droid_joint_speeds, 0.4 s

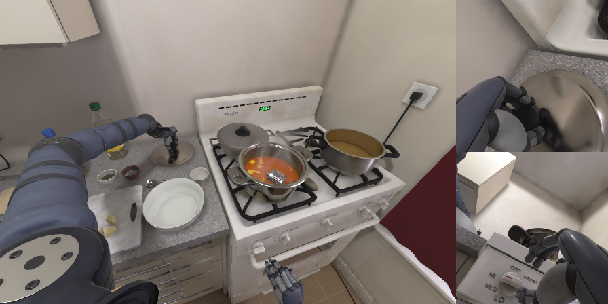R joints 21 16 -86 54 35 83 0, 382 48 821, 50 86 1, 1 -2 100, 35, tips 15 22 125, 23 72 125, 6 72 125, -10 40 66, -21 39 60. L joints 73 73 -87 59 89 -39 5, 570 651 950, 0 0 -100, -95 -31 0, 17, tips 16 -33 123, 22 -66 125, 4 -65 125, -13 -63 122, -28 -65 110. Torso joints 749. Base. Head 32 38. Camera 124 47 1473, 67 42 -62, 53 -85 0

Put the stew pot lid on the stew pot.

[0.00, 0.00, 0.00, 0.00, 0.00, 0.00, 0.00, 0.64, 0.000, 0.000, 0.000, 0.000, 0.000, 0.000, 0.000, 0.000, 0.000, 0.000, 0.000, 0.000, 0.000, 0.000, 0.000, 0.01, 0.01, 0.00, 0.02, -0.02, -0.01, 0.01, 0.98, 0.000, 0.000, 0.000, 0.000, 0.000, 0.000, 0.000, 0.000, 0.000, 0.000, 0.000, 0.000, 0.000, 0.000, 0.000, 0.000, 0.000, 0.000, 0.000, 0.00, 0.00]
